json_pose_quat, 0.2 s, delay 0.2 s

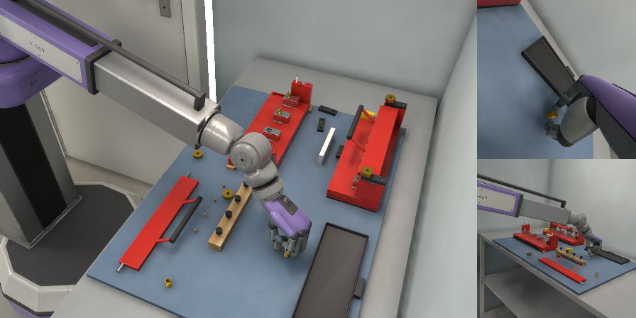R 873 -98 31, 0 -29 -96, 100 -1 0, 6, tips 15 30 122, 15 66 123, 6 36 87, -9 31 79, -18 32 71. Base. Camera 1029 -627 820, -33 64 -69, 89 46 0
{"arm": {"position": [0.873, -0.098, 0.031], "rotation": [0.104, 0.704, 0.695, -0.105], "gripper": 0.006, "thumb": [0.015, 0.030, 0.122], "index": [0.015, 0.066, 0.123], "middle": [0.006, 0.036, 0.087], "ring": [-0.009, 0.031, 0.079], "little": [-0.018, 0.032, 0.071]}, "base": [0.000, 0.000, 0.000]}

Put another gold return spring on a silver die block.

{"arm": {"gripper": 0.000, "thumb": [0.015, 0.036, 0.122], "index": [0.016, 0.061, 0.122], "ring": [-0.009, 0.032, 0.077]}}
